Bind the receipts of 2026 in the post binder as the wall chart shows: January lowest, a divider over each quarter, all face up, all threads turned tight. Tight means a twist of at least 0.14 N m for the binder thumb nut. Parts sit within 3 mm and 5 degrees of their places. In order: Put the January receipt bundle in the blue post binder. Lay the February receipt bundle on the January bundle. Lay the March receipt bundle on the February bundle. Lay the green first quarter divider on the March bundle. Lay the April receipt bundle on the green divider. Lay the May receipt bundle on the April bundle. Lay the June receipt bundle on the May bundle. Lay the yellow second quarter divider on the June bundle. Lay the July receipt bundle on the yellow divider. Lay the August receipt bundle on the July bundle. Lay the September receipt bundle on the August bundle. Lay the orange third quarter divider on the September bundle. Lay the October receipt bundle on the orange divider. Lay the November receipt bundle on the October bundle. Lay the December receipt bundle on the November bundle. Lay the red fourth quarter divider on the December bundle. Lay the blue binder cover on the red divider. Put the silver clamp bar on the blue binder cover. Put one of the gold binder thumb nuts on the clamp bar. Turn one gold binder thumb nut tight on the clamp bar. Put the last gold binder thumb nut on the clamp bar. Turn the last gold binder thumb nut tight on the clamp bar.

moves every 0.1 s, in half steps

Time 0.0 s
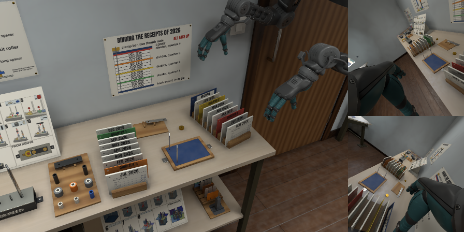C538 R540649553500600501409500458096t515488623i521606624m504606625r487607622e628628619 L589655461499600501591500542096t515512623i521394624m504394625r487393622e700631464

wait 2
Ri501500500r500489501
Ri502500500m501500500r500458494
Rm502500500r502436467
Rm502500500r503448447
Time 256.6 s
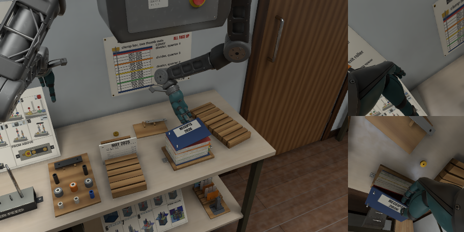C538 R510697499543510410522595521013t515533624i523561626m506561626r490540566e555619511 L382655489501600500540500408096t515512623i521394624m504394625r487393622e404586379

R487476534
R492480523
hold
hold
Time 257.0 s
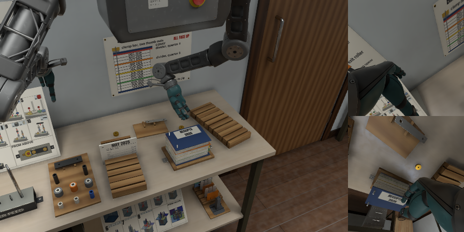C538 R508694503543510410522595521013t515533624i523561626m506561626r490540566e555618514 L381655489501600501540500408096t515512623i521394624m504394625r487393622e404586379

hold
hold
Rt500499500i500502500m500499499
Rt500489502i500513502m500493494
Rt500474502i497529502m499482476
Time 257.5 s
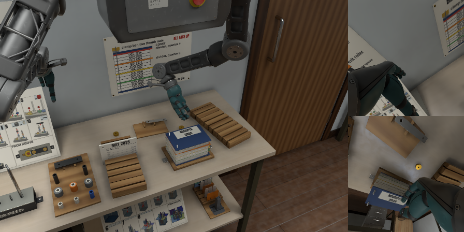C538 R508694503543510410523595521016t515531625i523564626m506559624r490540566e555618514 L382655489501600501540500408096t515512623i521394624m504394625r487393622e404586379

Rt501465500i494538499m500485461
Rt501467497i494531496m500492463
Rt500477497i494518496m501500474
Rm501500488
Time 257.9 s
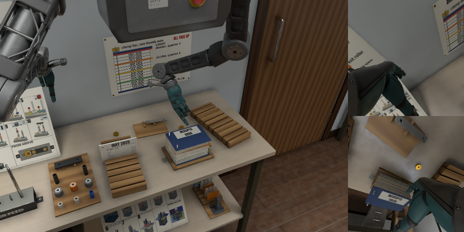C538 R508694503543510410523595521062t515496625i518601625m506544583r490540566e555618514 L382655489501600501540500408096t515512623i521394624m504394625r487393622e404586379

Rm501499494
Rm500500498
Rm500500499
hold
hold
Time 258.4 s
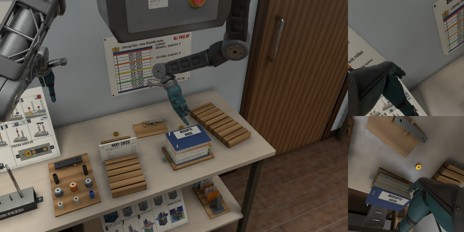C538 R508694503543510410523595521072t515488623i515606624m506544575r490540566e555618514 L382655489501600501540500408096t515512623i521394624m504394625r487393622e404586379

R488496510512498511500t500506502i500494502
R476494522525498521500t500516501i500482499e528492508
R472492529530498526500i500484499
R472494529532498528500t500511498i500488494
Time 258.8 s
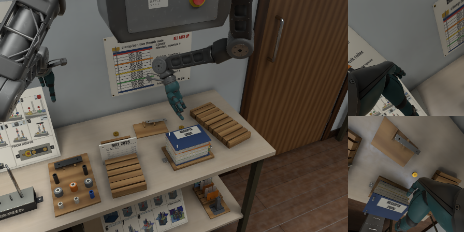C538 R503693508542530414509593537048t515503624i515589623m506544575r490540566e559617515 L382655489501600501540500408096t515512623i521394624m504394625r487393622e404585379

R471494525532496528500t500507494i501488483
R472494523532496528500t501510487i501489485
R472494526532496528500t501510484i501490489
R475494526530498526500t501510487i501491497
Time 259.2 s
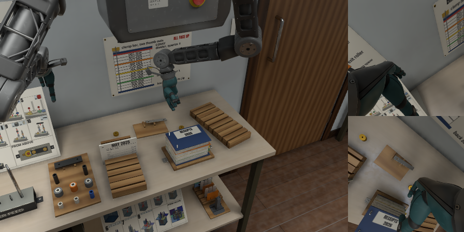C538 R498693513537553424493584555032t516513613i516576608m506544575r490540566e566615514 L382655489501600501540500408096t515512623i521394624m504394625r487393622e404585379

R474494525530498526500t501511494i501495500
R474496525532498528500t501509498i501495500
R474496525532496528500t500501499i501497499m500500499r500500499
R475496523532496528500t500499500i500498500m500500499r500501500
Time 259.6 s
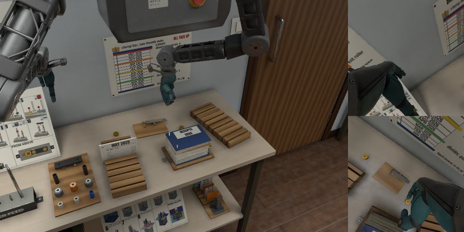C538 R492693519525577441475564573019t517522606i518568607m506544574r490540566e572613513 L382655489501600501540500408096t515512623i521394624m504394625r487393622e404585379

R474496525530498529500t499500500m499500500
R475496523530498529500t500502500m500500501
R477498525532498528500i500498499m500500501
R475498523532496528500t501506498i501494498m500500498r500500498
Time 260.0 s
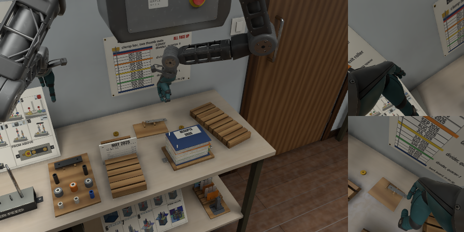C538 R486693525509591460463541584017t517524606i517568607m506543575r490541566e577612511 L382655489501600501540500408096t515512623i521394624m504394625r487393622e404585379

R478504520532496528500t500502500i500498500m500500499r500499500e520494488
R478512520530498526500i499502501m500500501
R482530519527498523500i499504501m500500501
R482546516523498519500
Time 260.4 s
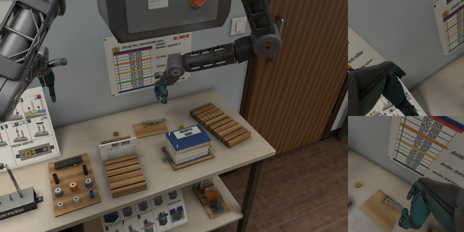C538 R481697530494598479456516588015t517526606i517568608m506543574r490540566e580611507 L382655489501600501540500408096t515512623i521394624m504394625r487393622e404586379

R488566513519498515500
R489580512514500514500
R492590509513500512500
R493588504512500511500e451522470
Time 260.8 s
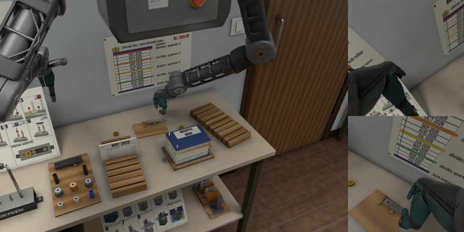C538 R479714533485598489455503589016t517525606i517569607m506543574r490540566e574615501 L382655489501600500540500408096t515512623i521394624m504394625r487393622e404586379

R496558502e466514481
R499524501503500503500
hold
hold
hold
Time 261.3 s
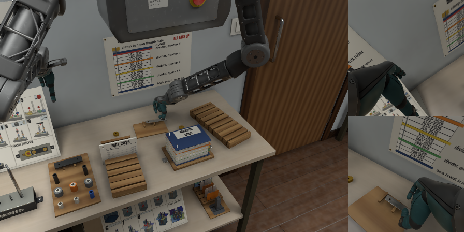C538 R478719533483598491455500589016t517525606i517569607m506543574r490540566e569617499 L382655489501600501540500408096t515512623i521394624m504394625r487393622e404586379

R500512506501500499500
R500524508503502497500
R499534507503502497500
R500536503
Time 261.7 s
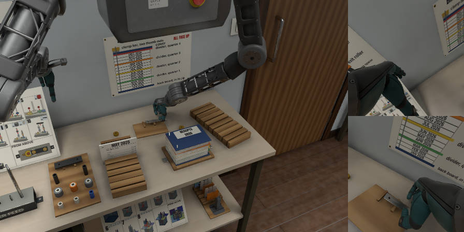C538 R478723534484598492455500589016t517525606i517569607m506543574r490540566e566618498 L381655489501600501540500408096t515512623i521394624m504394625r487393622e404586379

R501534501
R500526503
R499514501
hold
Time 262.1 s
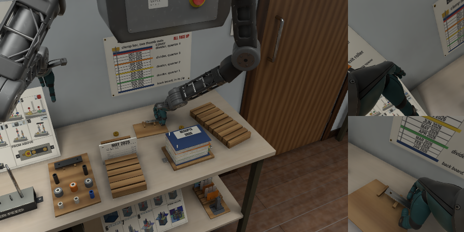C538 R478728534485599493455500589016t517525606i517569607m506543574r490540566e561620496 L381655489501600501540500408096t515512623i521394624m504394625r487393622e404586379

hold
Rt501505500i501495500
hold
hold
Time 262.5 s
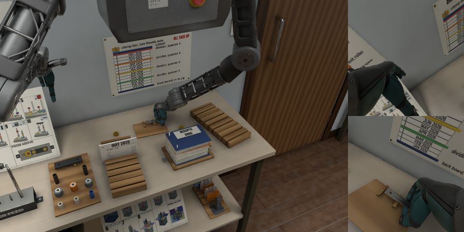C538 R478728534485599493455500589010t517529606i518565608m506543574r490540566e561620496 L382655489501600501540500408096t515512623i521394624m504394625r487393622e404586379

Ri500495500
Rt500501500i500495500
Rt500501500i500495500
Ri500499500
Rt500501499i500498499r500500499
Rt501503498i501496498m500500497r500500497
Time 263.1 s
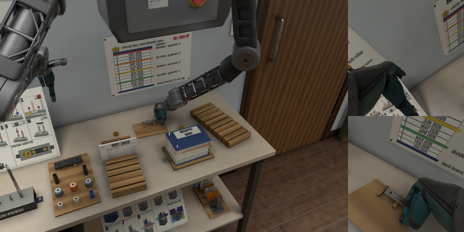C538 R478728534485599493455500589007t517531606i518561608m506543574r490540566e561620496 L382655489501600501540500408096t515512623i521394624m504394625r487393622e404585379

hold
Rt500504499i501495498m500500497r500500497
Rt500504499i501495498m500500497r500500497
Rm500500497
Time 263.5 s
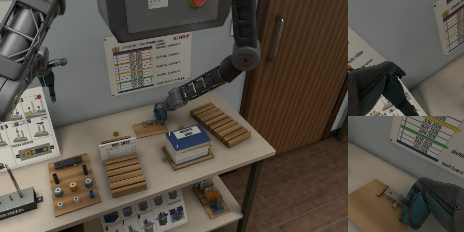C538 R478728534485599493455500589005t518532606i518560608m506543570r490540562e561620496 L382655489501600501540500408096t515512623i521394624m504394625r487393622e404585379

Rm500500497r500500497
hold
Rm500500497r500501497
R500496500
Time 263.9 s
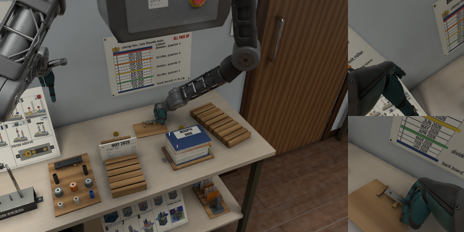C538 R478728534485599493455500589005t518532606i519560608m506543567r490540559e561620496 L382655489501600501540500408096t515512623i521394624m504394625r487393622e404585379

R500486500
R499474501496496499500m500501498r500501498
R500464503489488497500
R500452506479480496500
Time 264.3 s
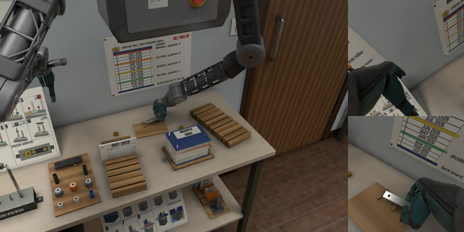C538 R478722535486598487451505587005t518532607i519559607m506544564r490542556e565618500 L381655489501600501540500408096t515512623i521394624m504394625r487393622e404585379

R502442504473474496500m500501498r500502499
R503430500470472496500
R506420497467472497500e535442619
R507414496466474498500e528436615
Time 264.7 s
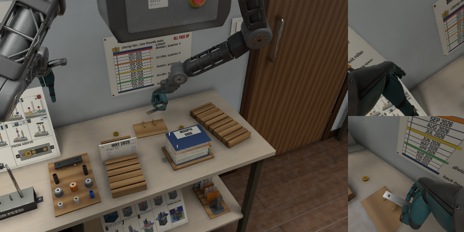C538 R479708533493594465436522573005t518532607i519559607m506545562r490543555e574610521 L382655489501600501540500408096t515512623i521394624m504394625r487393622e404585379

R506412497466474498500
R507418490467472499500
R508428483470470502500
R512448473476468505500
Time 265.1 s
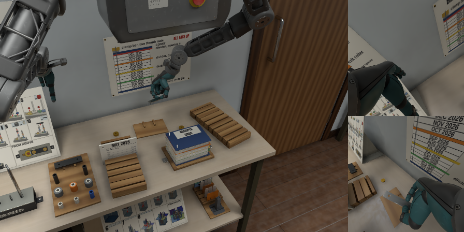C538 R480693531500586448425534556005t518532607i519559607m506545562r490543555e577598539 L382655489501600501540500408096t515512623i521394624m504394625r487393622e404586379

R517468459486466509500
R520486447493462513500
R523494441495462514500
R523498444495462514500
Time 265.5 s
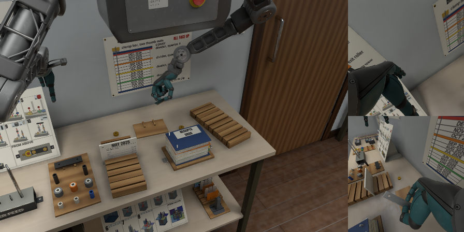C538 R485689520509582444410530530005t518532607i519559607m506545562r490543555e579593542 L382655489501600501540500408096t515512623i521394624m504394625r487393622e404586379

R524498443495462514500
R524498440495462514500t501504497i500497499
R523498441495462514500
R523498441495462514500
